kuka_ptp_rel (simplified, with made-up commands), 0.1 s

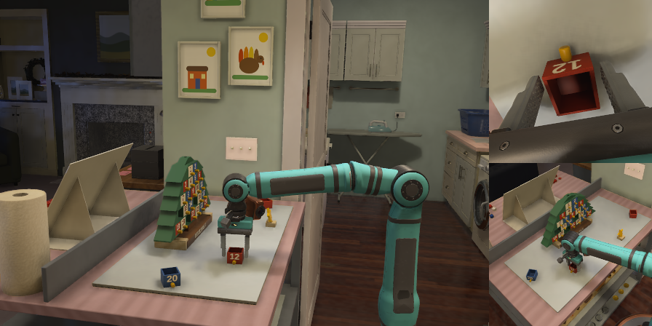R joints -20 -5 102 -1 84 98, 572 177 45, 0 -2 -100, 98 21 0, 64. Base. Camera 71 1576 638, 31 -93 -19, -95 -32 2

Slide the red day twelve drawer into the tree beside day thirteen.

PTP_REL {A1 -2.83, A2 0.51, A3 0.05, A4 -6.35, A5 1.37, A6 3.37}
